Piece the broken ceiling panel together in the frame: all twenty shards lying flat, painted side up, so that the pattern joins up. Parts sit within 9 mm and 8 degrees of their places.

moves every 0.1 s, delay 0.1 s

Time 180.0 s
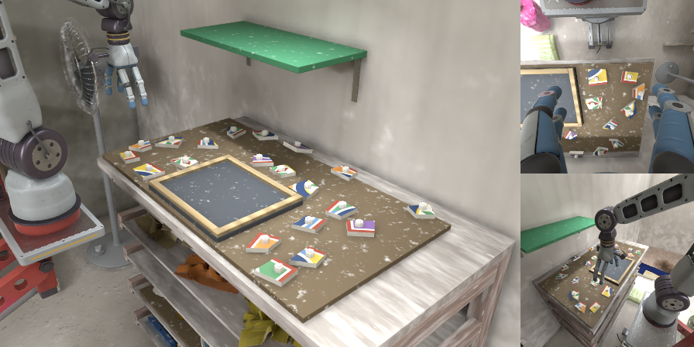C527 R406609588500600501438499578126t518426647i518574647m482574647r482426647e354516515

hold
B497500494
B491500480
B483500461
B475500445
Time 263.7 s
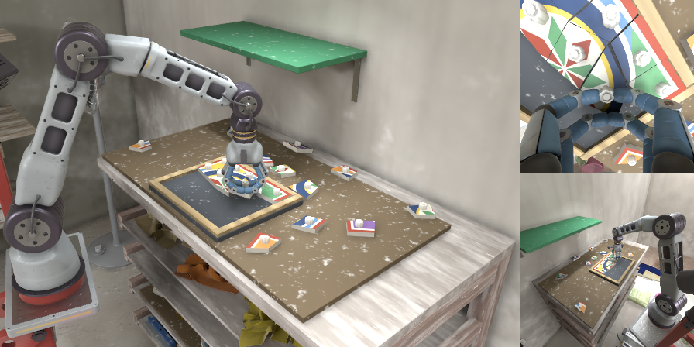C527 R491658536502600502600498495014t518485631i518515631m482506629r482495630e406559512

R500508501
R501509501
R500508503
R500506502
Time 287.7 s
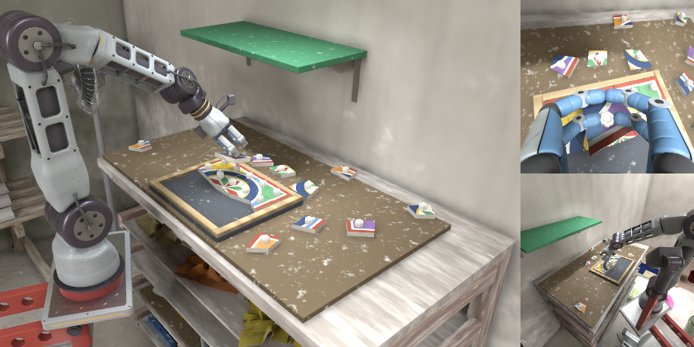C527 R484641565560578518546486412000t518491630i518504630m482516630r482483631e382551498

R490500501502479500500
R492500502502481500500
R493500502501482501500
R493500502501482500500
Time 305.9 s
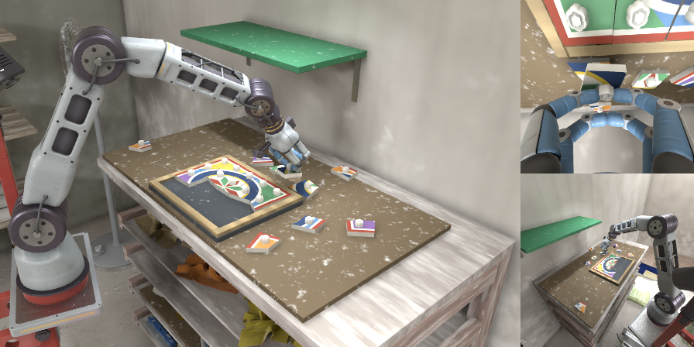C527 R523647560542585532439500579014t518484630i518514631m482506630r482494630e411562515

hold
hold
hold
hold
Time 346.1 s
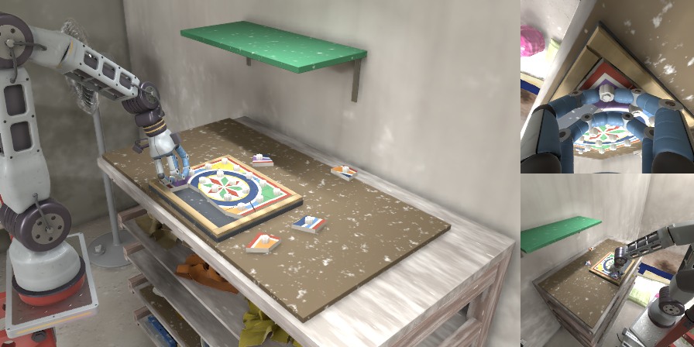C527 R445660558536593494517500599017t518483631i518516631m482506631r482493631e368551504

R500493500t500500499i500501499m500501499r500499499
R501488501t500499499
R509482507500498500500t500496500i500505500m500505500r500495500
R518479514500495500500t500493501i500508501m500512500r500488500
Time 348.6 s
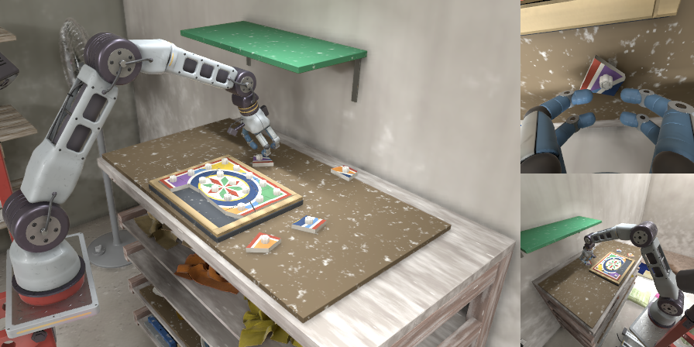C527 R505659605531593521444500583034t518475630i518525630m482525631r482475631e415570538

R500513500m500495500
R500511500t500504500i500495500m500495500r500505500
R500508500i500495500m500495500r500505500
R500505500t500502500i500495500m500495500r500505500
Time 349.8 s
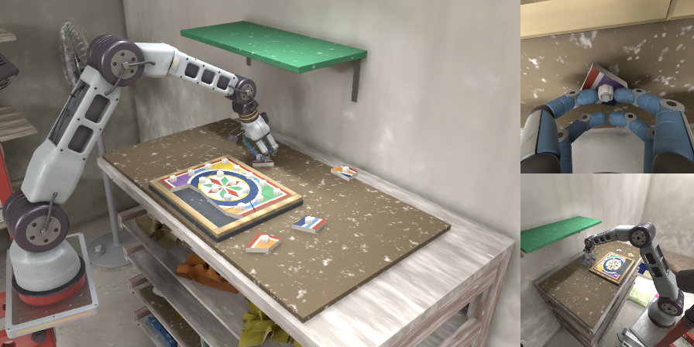C527 R505664605531593521444500583020t518481631i518517631m482508631r482493631e416571539

Rt500507498i500493497m500495497r500505497
Rt500504500i500498500m500498500r500502500
Rt500503499i500497499m500497498r500503498
Rt500506497i500491496m500491495r500509495
Rt500510494i500485491m500486490r500514490
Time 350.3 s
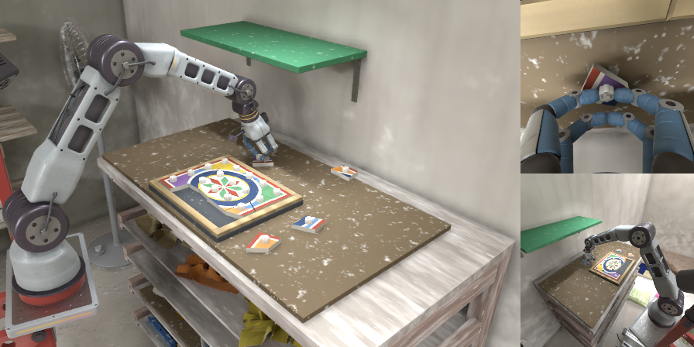C527 R505664605531593521444500583016t518484631i518516631m482506631r482494630e416571539

R500497500t500511494i500484491m500485490r500515490
R500491500t500512494i500484491m500484490r500516490
R496482496500502500500r500515491
R490474489500505500500t500511494
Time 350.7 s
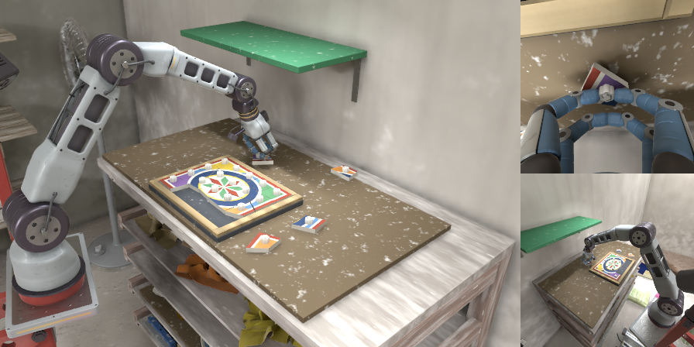C527 R505660605531593521445500584014t518485631i518515630m482505630r482495630e415570538

R480472477500510500500i500483491
R470476464499515500500
R462484455499520500500
R459489451499523500500
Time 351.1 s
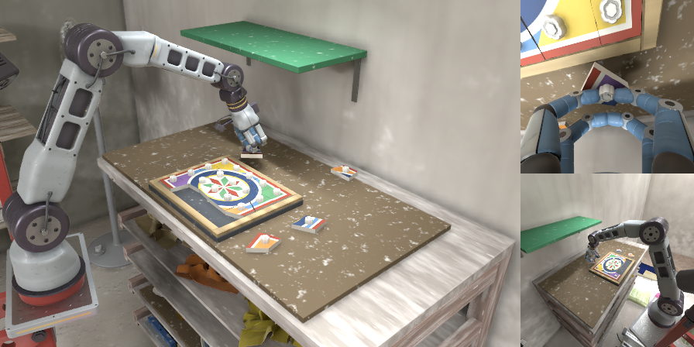C527 R494651592535593514462500592014t518485631i518515631m482505630r482495630e402561529

R458493451499524500500
R458493451499525500500
R458494451499526500500
R459494451500526500500
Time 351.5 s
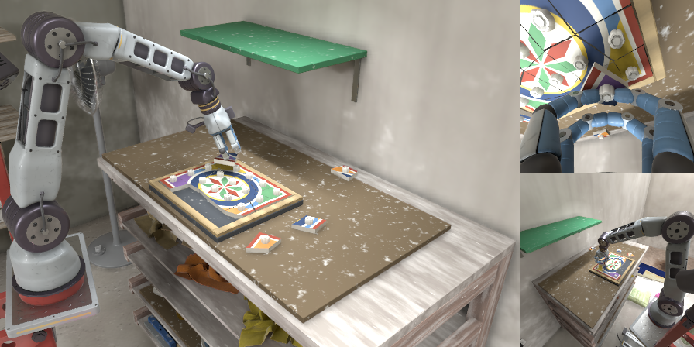C527 R477648572538593502495500600014t518485631i518515631m482505630r482495630e386554517

R458497452500524500500
R458502452499523501500
R461508456499520501500
R468513463499516501500
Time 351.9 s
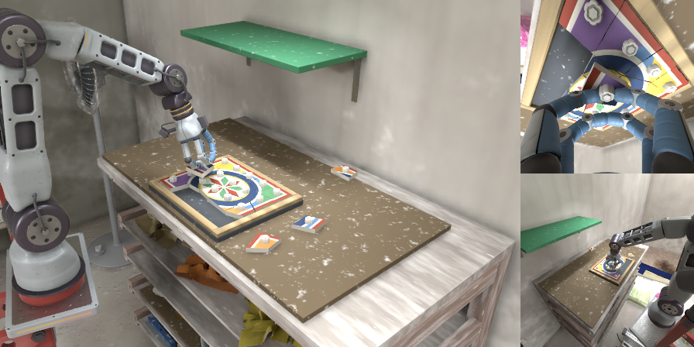C527 R461649552536593490527500596014t518485631i518515631m482505630r482495630e371551505

R477516474499510500500
R487516486500506501500
R494511494
hold
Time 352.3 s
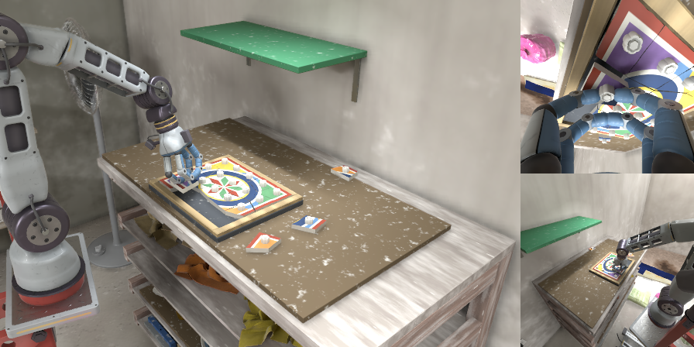C527 R454655545535593487536500593014t518485631i518515631m482505630r482495630e367551502

R500501500
hold
hold
R500502500500499500500
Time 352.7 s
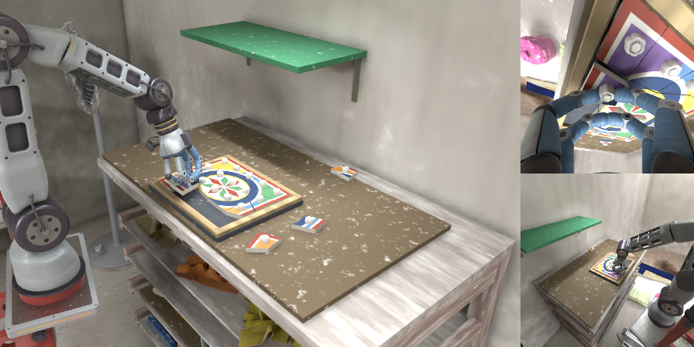C527 R454655545534593487536500593014t518485631i518515631m482505630r482495630e368551503

R500504499
R500506499
R500507500
R500509501
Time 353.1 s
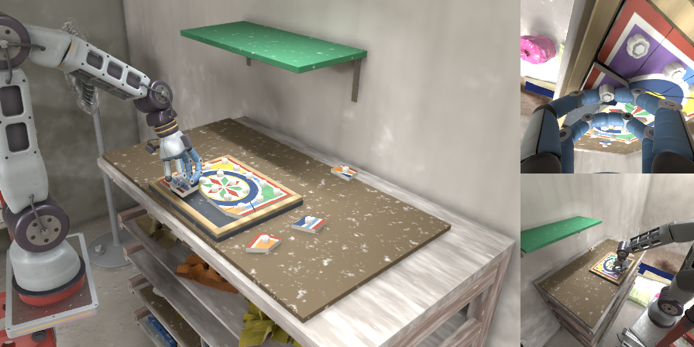C527 R454657545535593487536500593014t518485631i518515631m482505630r482495630e369551503

R500509500
R500507500
R500504500501500499500
hold
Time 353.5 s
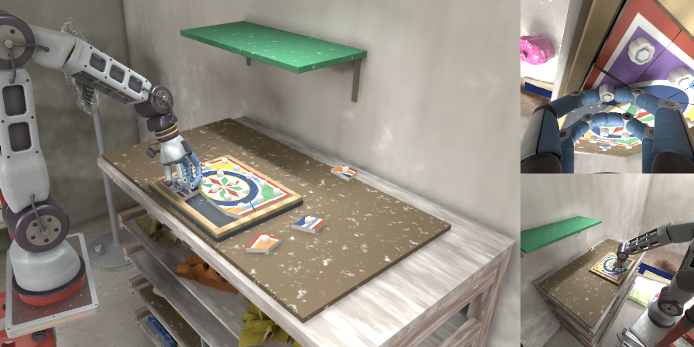C527 R454660545535593487536499593014t518485631i518515630m482505630r482495630e370551504

R500501500
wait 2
Rt500505498i500491496m500492496r500508496
R500500500t500501500i500499500m500499500r500501500
R500499500t500499500i500501500m500501500r500499500
R500498500
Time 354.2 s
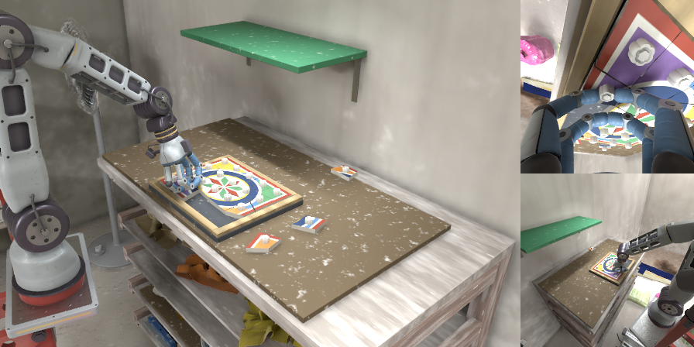C527 R454660545535593488536499593017t518484631i518517631m482507631r482494631e369551504

R500494500t500499499m500500499r500500499
R502488499t500499499i500501499m500501499r500499499
R510481496500499501500t500495499i500504499m500504499r500496499
R522478491500499502500t500493500i500508500m500511500r500489500
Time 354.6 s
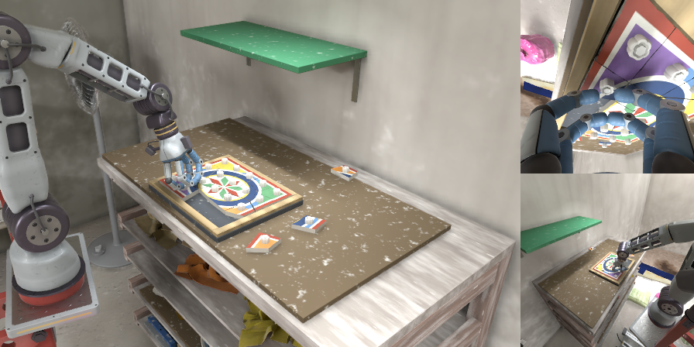C527 R455656544535593488535499594020t518482630i518518630m482508630r482492630e368551503

R538483484501498504500t500491500i500510500m500516500r500484500
R550491479502497506500m500514501r500486501
R557498476502496507500t500498500i500504500m500509500
R558500476502496507500i500501500
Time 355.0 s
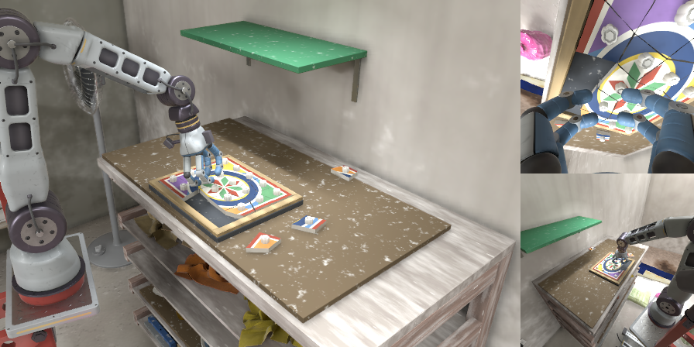C527 R473651537528596491531499595038t518473630i518527630m482523631r482477631e378551507

R559502476502496507500i500499500r500498500
R559502476502495508500i500498500
R559502476502495508500t500501500
R558501476502495508500
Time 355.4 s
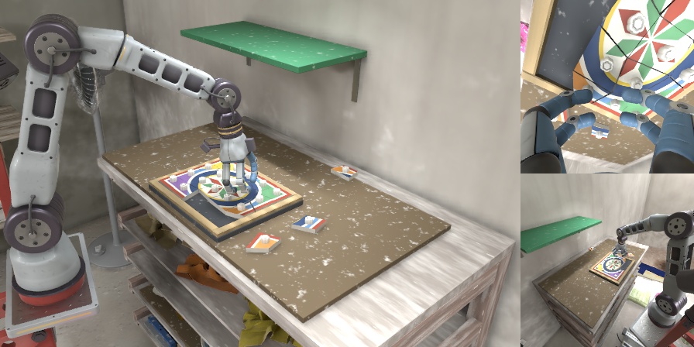C527 R497651527518598496525499597035t518474630i518526630m482525631r482475631e400557509

R558502476502495508500
R558503476501495508500
R558505476501496507500
R556507477501496506500
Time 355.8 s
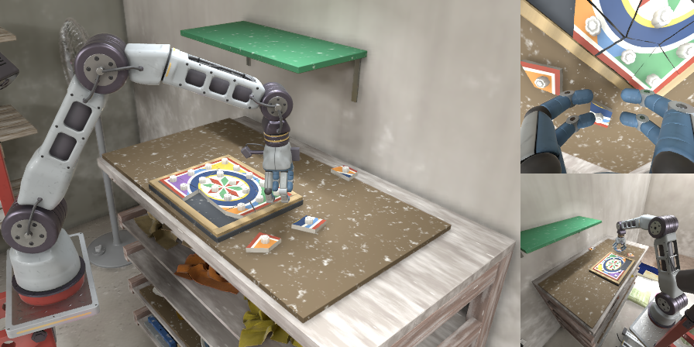C527 R520652517506600499519500598034t518475630i518525630m482525631r482475631e425568508

R548512480501497505500
R538516485500498504500
R523516491500499502500
R511514496
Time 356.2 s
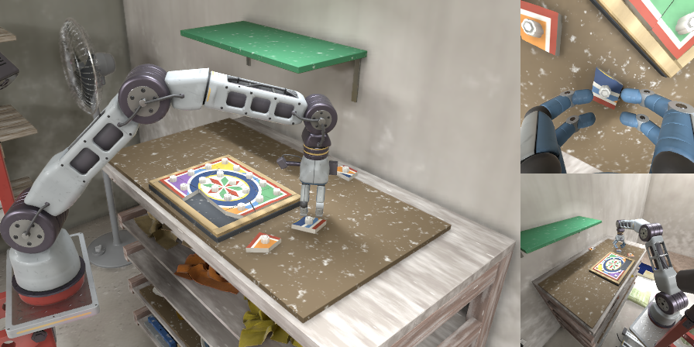C527 R535658510499600500515500599034t518475630i518525630m482525631r482475631e442583505

R503507498
hold
R500500500
hold
hold
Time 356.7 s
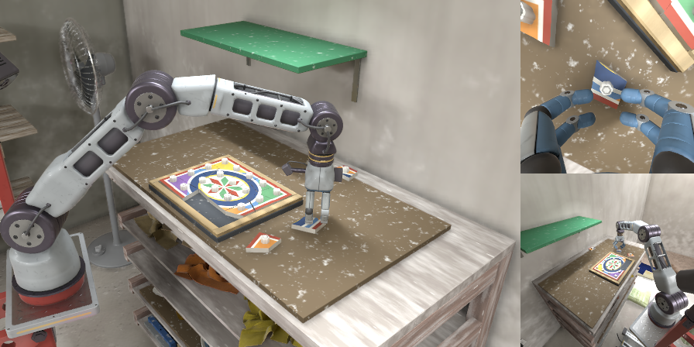C527 R536660510500600500515500599034t518475630i518525630m482525631r482475631e443584505

R500504500t500503500i500497500m500497500r500503500
R500509500t500504500i500495500m500495500r500505500
R500512500t500504500r500505500
R500511500t500503500i500495500m500495500r500505500
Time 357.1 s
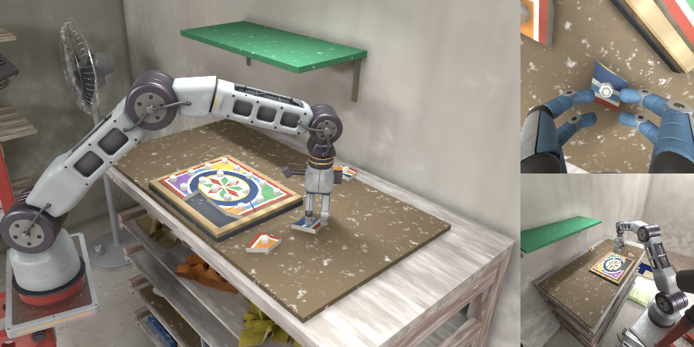C527 R536663510500600500515500599027t518479630i518522630m482521630r482479631e443584505

R500509500t500502500i500495500m500495500r500505500
R500505500t500502500i500495500m500495500r500505500
R500502500t500503500i500495500m500495500r500505500
Rt500503500i500495500m500495500r500505500
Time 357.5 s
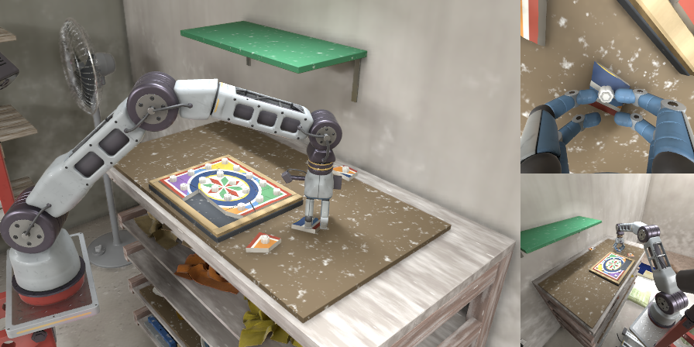C527 R536665510500600500515500599019t518481630i518516630m482516631r482484631e444585505

Rt500504500i500495500m500495500r500505500
Rt500499500i500501500m500495500r500505500
Rt500498500m500495500r500505500
Rm500495500r500505500
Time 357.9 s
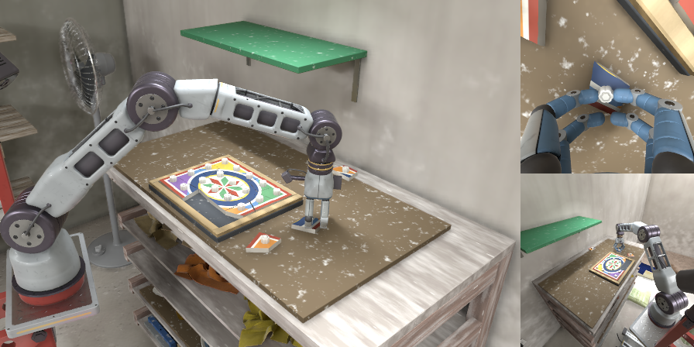C527 R536665510500600500515500599019t518481631i518516631m482510631r482490631e444585505

Rm500495500r500505500
Rt500503499i500499499m500499499r500501499
Rt500508497i500492496m500494496r500506496
Rt500504500i500499500m500498500r500502500
Rt500503500i500497499m500497499r500503499
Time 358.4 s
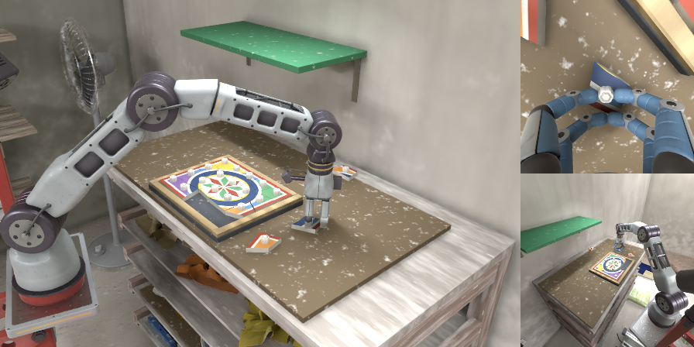C527 R536666510500600500515500599016t518483630i518515630m482506630r482494630e444585505

Rt500506497i500491495m500492495r500508495
Rt500510494i500485491m500486490r500514490
R500497500t500510494i500484491m500486490r500514490
R500492500t500511495i500484492m500485491r500515491
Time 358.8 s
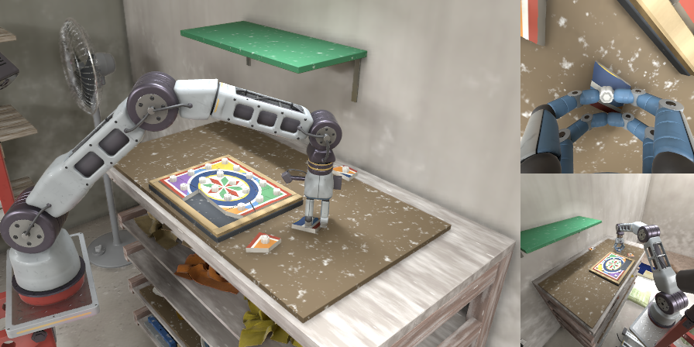C527 R536666510500600500515500599015t518484630i518515630m482506630r482494630e444584505

R497482501500502500500
R492473501500506500500
R481468504500514500500
R467471507500522500500
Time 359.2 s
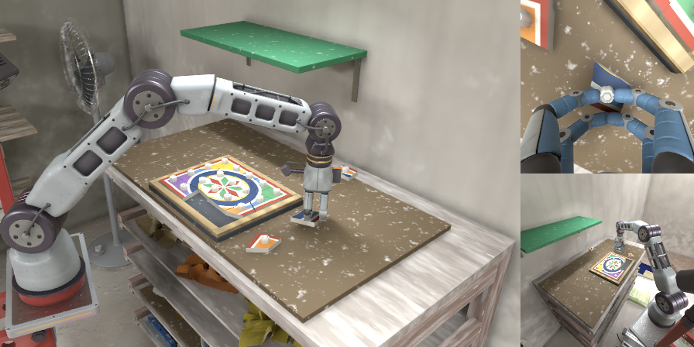C527 R534657510500600500521500598014t518485631i518516630m482506630r482494630e439580505

R457477510500528500500
R452485511500531500500
R451493511500533501500
R451496511500534501500
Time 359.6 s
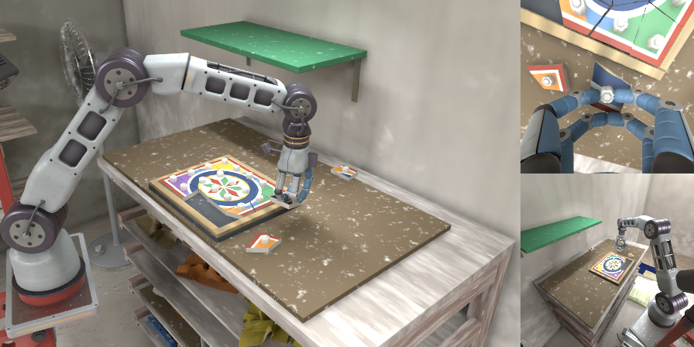C527 R517650514501600500557500582014t518485631i518516630m482506630r482494630e422567506

R452499511499534501500
R452499512499534500500
R452499512500534500500
R452499512500534500500
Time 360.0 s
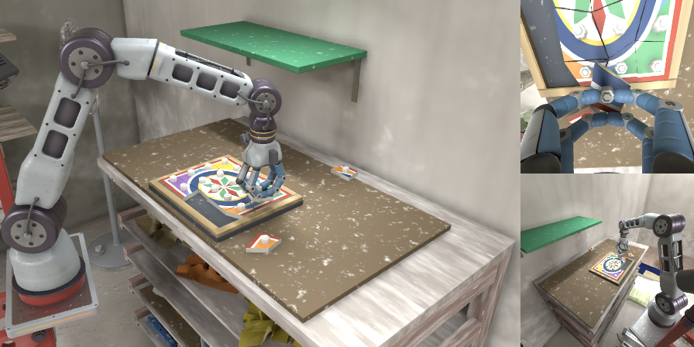C527 R497649519500600500588500547014t518485631i518516630m482506630r482494630e406558507

R451500512500534500500
R450500514500533501500
R450501514500532501500
R450505516500530500500
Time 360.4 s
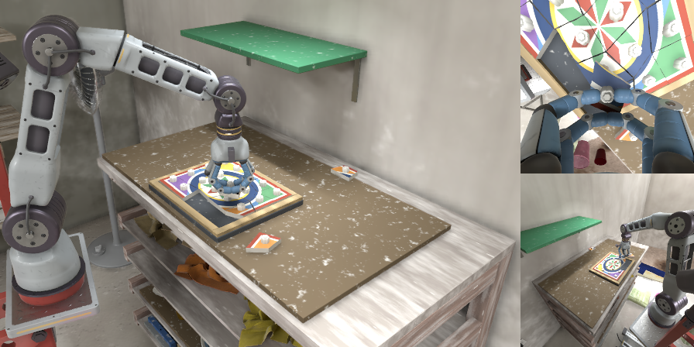C527 R477649525500600500600500502014t518485631i518516630m482506630r482494630e389553506

R453509515500527500500
R459513513500522500500
R472515509500515501500
R484514505500508501500
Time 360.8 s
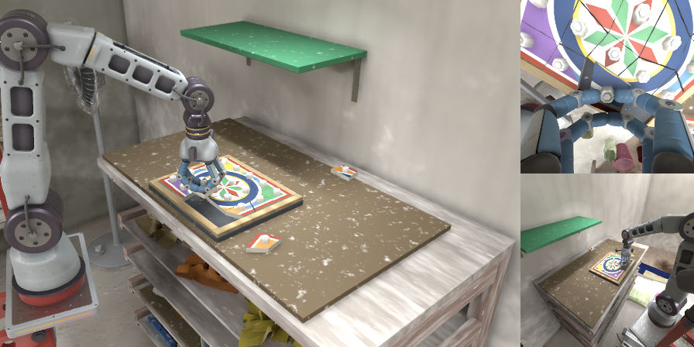C527 R460653530500600500595499468014t518485631i518516630m482506630r482494630e377551505

R494510502
R498505500
R500501500
hold
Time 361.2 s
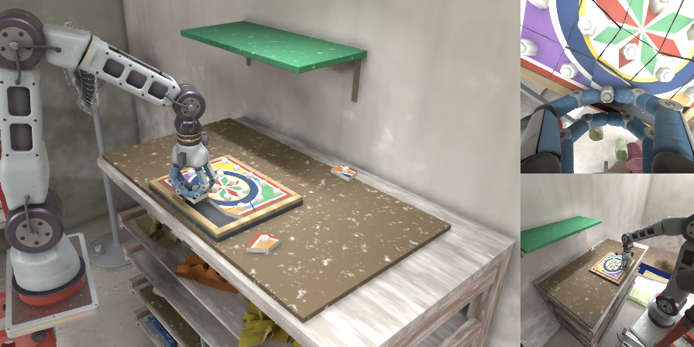C527 R457657531500600500593500464014t518485631i518516630m482506630r482494630e378551505

hold
R500501500501501499500
R500502500501502499500
R500505500501502499500
R500507500
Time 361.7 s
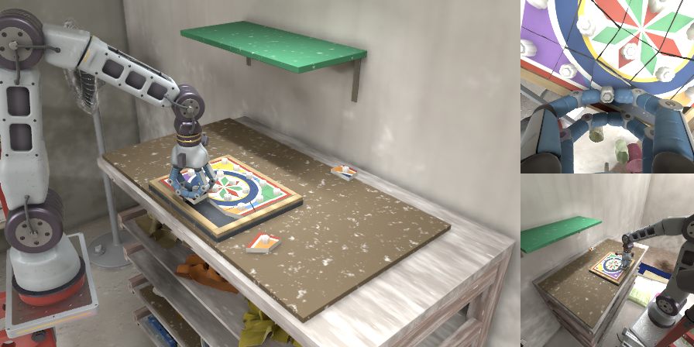C527 R457657531500600501593500462014t518485631i518516630m482506630r482494630e377551505

R500509500
R500508500
R500507500
R500505500
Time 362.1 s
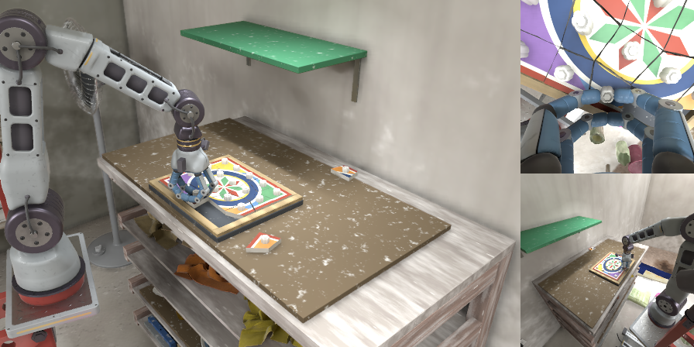C527 R457661531501600501592500462014t518485631i518516630m482506630r482494630e379552505

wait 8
Rt500505497i500491496m500492495r500508495
Rt500500499i500499500m500499500r500501500
R500499499t500499500i500501500m500501500r500499500
R500498499
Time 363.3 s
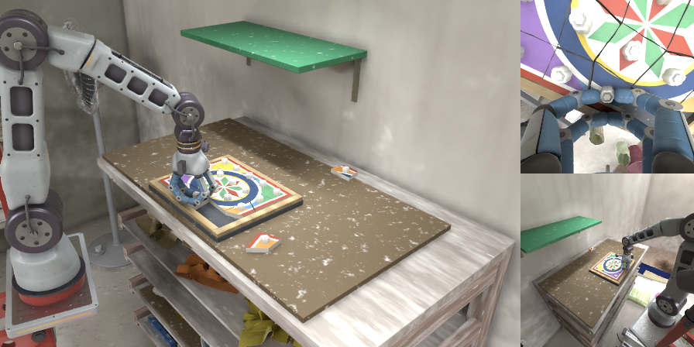C527 R457662531501600501592500462016t518484631i518516631m482506631r482494631e379552506

R500494500t500499500i500501500m500501500r500499500
R501488501499499500500
R509481504498495500500t500495500i500504500m500505500r500495500
R520478507497490501500t500493500i500508500m500512500r500488500
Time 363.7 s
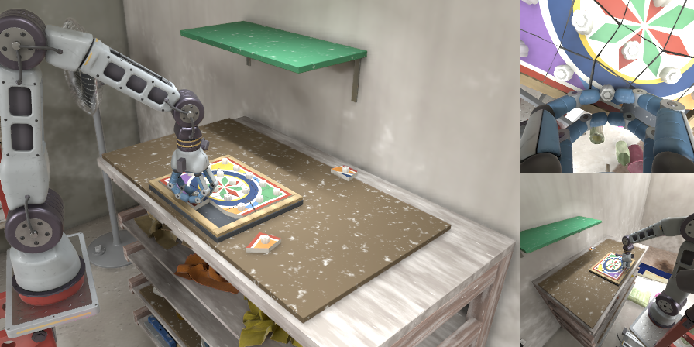C527 R457658531501600500593499463019t518483631i518517631m482508631r482492631e378551505

R533483512496480502500t500491500i500511500m500516500r500484500
R542489515494472502500m500514500r500487500
R546495517492467501500t500498500i500504500r500492500
R545497517491466500500i500500499
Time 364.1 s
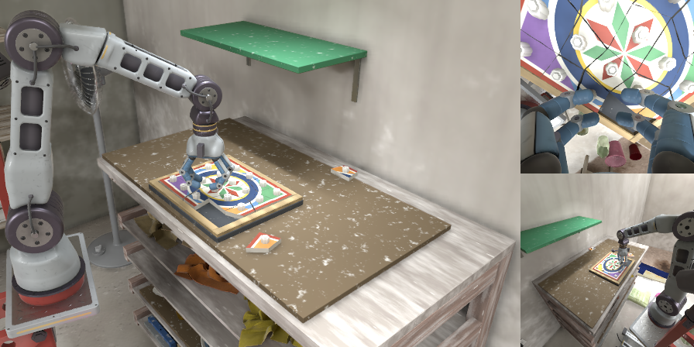C527 R471652536500600493600500492038t518474631i518528631m482523631r482477631e392554511

R543499517491465498500i500498500
R541500517492464497500t500501500i500497500
R539501517493464496500
R538502518493464496500
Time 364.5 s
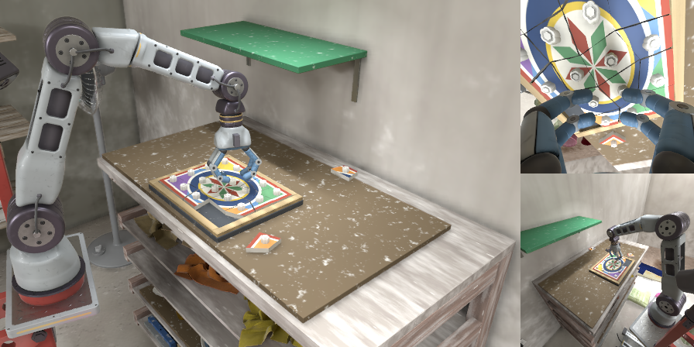C527 R488651542508598483591500541035t518475631i518526631m482525631r482475631e403559518

R537502518493464495500
R537502518494464493500
R537502519495464492500
R537503519496464492500
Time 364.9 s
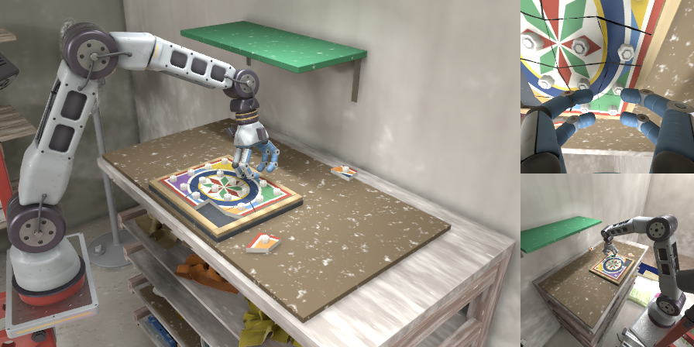C527 R504652549525595482560500580034t518475631i518525631m482525631r482475631e409562522

R536504520496464492500
R536504520498464491500
R538504521499464491500
R539504521500465491500
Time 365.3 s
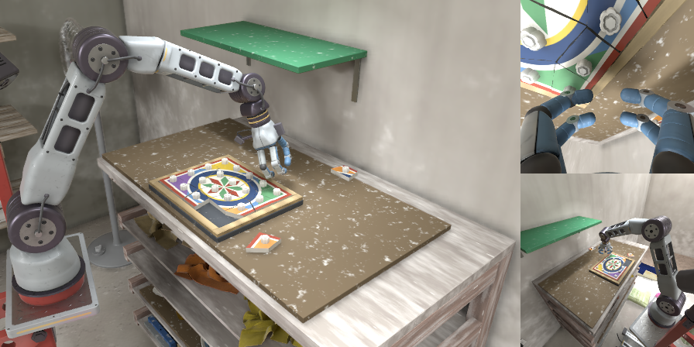C527 R520653558542591494514500599034t518475631i518525631m482525631r482475631e414565524

R542505523501466492500
R545505523502470492500
R551506523502480495500
R555504524
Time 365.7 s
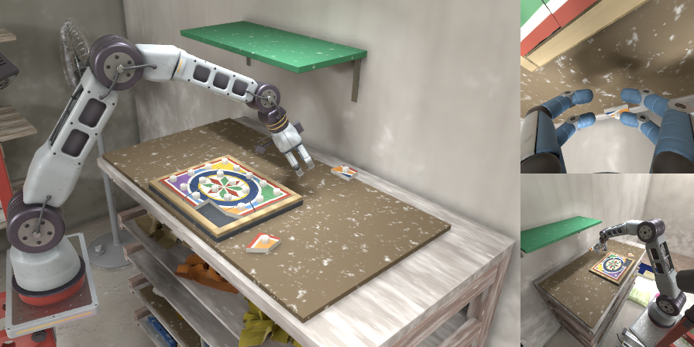C527 R537655568550586515471501596034t518475631i518525631m482525631r482475631e426572525

R558504525501498499500
R556502524
R550502521
R541501518
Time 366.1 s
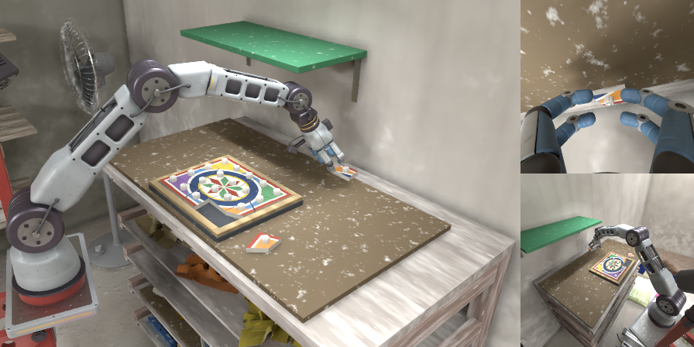C527 R560656577549585517467500594034t518475631i518525631m482525631r482475631e444592532

R529502513
R517503508
R508502503
hold
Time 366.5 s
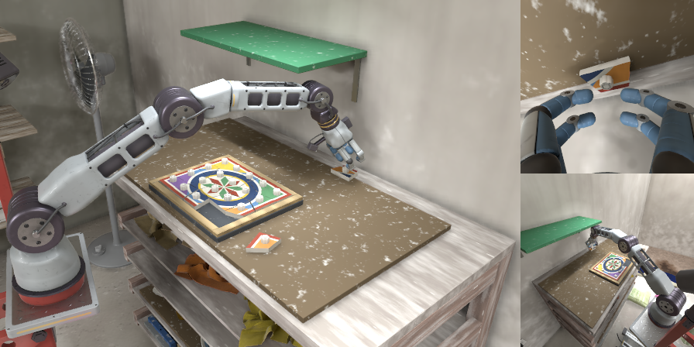C527 R570657582550585517467500594034t518475631i518525631m482525631r482475631e452604535

hold
hold
R500504500t500503500i500496500m500496500r500504500
R500509500t500505500i500495500m500495500r500505500
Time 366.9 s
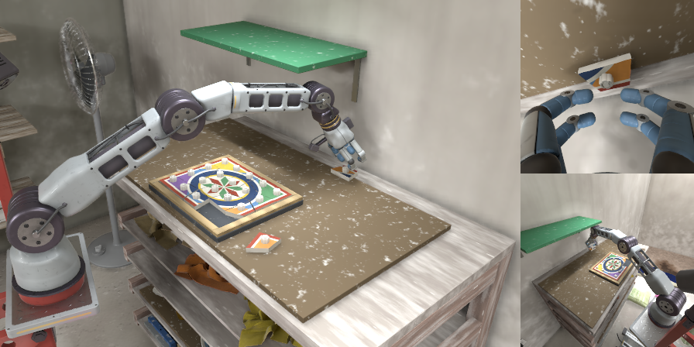C527 R571657582550585517467500594034t518475631i518525631m482525631r482475631e452604535

R500512500i500495500m500495500r500505500
R500511500t500503500i500495500m500495500r500505500
R500508500t500502500i500495500m500495500r500505500
R500504500t500502500i500495500m500495500r500505500
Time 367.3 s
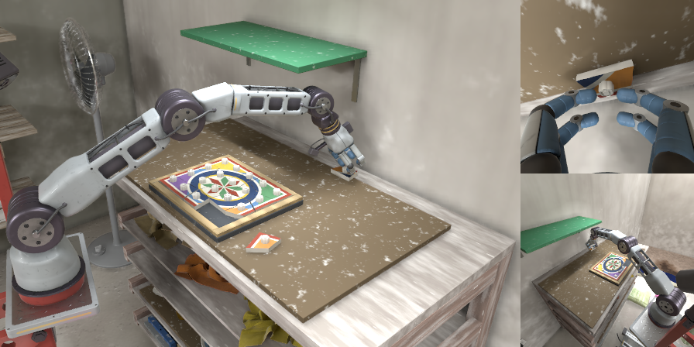C527 R571662582550585517467500594023t518480631i518519631m482519631r482481631e452604535

R500502500t500503500i500495500m500495500r500505500
Rt500504500i500495500m500495500r500505500
Rt500499500i500499500m500495500r500505500
Rm500495500r500505500
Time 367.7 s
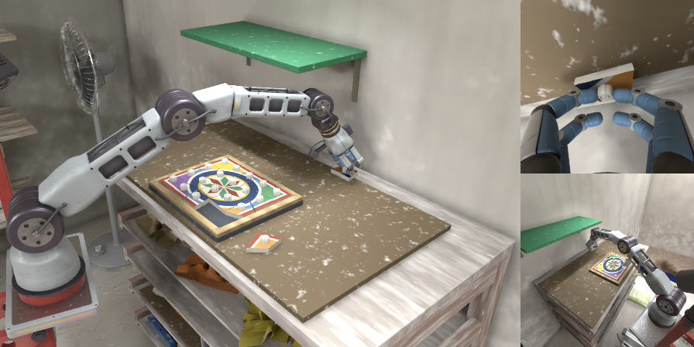C527 R571662582550585517467500594016t518482631i518515631m482514631r482487631e452604535

Rm500495500r500505500
Rm500495500r500505500
Rm500495500r500506500
Rt500504499i500497499m500498499r500502499
